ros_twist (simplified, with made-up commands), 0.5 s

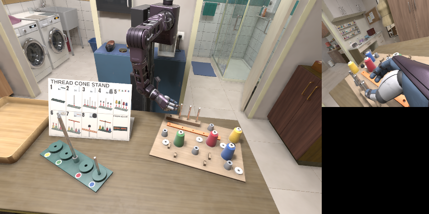R 274 -442 979, 78 47 -41, 51 -86 0, 22, tips 13 22 105, 20 56 105, 5 57 105, -9 33 55, -18 33 50. Base. Camera 387 -1167 1516, -21 76 -61, 95 32 7

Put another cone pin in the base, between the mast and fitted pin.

twist: {linear: {x: 0.037, y: 0.017, z: -0.030}, angular: {x: 0.00, y: 0.00, z: 0.00}}
gripper: {position: 0.022}
thumb: {thumb_x: 0.000, thumb_y: 0.000, thumb_z: 0.000}
index: {index_x: 0.000, index_y: 0.000, index_z: 0.000}
middle: {middle_x: 0.000, middle_y: 0.000, middle_z: 0.000}
ring: {ring_x: 0.000, ring_y: 0.000, ring_z: 0.000}
little: {little_x: 0.000, little_y: 0.000, little_z: 0.000}
cmd_vel: {linear: {x: 0.000, y: 0.000}, angular: {z: 0.000}}
